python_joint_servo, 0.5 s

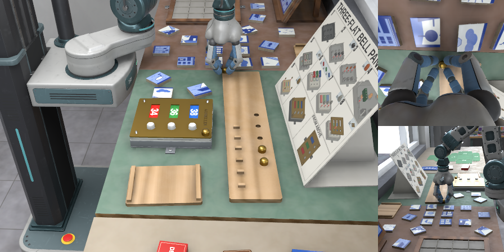R joints -40 55 3 133 0 43 28, 455 37 30, 1 0 -100, 74 -68 1, 25, tips 0 -21 157, 22 0 157, 0 22 157, -22 0 157. Torso joints 500. Base. Camera 457 -1209 725, -7 80 -59, 100 7 -3
arm.servo_j([-0.699, 0.955, 0.046, 2.325, 0.000, 0.757, 0.488])
arm.gripper.move(0.025)
arm.move_thumb(0.000, -0.021, 0.157)
arm.move_index(0.022, 0.000, 0.157)
arm.move_middle(0.000, 0.022, 0.157)
arm.move_ring(-0.022, 0.000, 0.157)
torso.move(0.500)
base.move(0.000, 0.000, 0.000)

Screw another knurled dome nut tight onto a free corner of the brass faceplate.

arm.servo_j([-0.735, 0.962, 0.018, 2.377, 0.056, 0.670, 0.481])
arm.gripper.move(0.024)
arm.move_thumb(0.000, -0.022, 0.157)
arm.move_ring(-0.022, 0.000, 0.158)
